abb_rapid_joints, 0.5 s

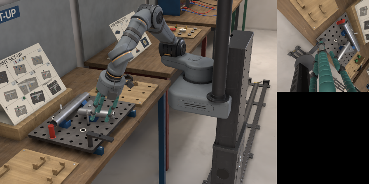R joints 18 -102 40 82 -46 70 -17, 371 372 204, 39 -1 -92, 92 10 39, 53. Torso joints 860. Base. Camera -300 1414 917, 38 -81 -45, -91 -41 -4
MoveAbsJ [18.4,-102.2,39.6,81.5,-46.3,70.4,-17.4], vmax, fine, tool0;
g_MoveTo 52.8;
Set_torso [860.3];
Set_base [0.0,0.0,0.0];

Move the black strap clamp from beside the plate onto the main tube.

MoveAbsJ [20.4,-110.7,47.8,90.6,-62.8,61.5,-13.8], vmax, fine, tool0;
Set_base [0.0,-0.1,0.0];
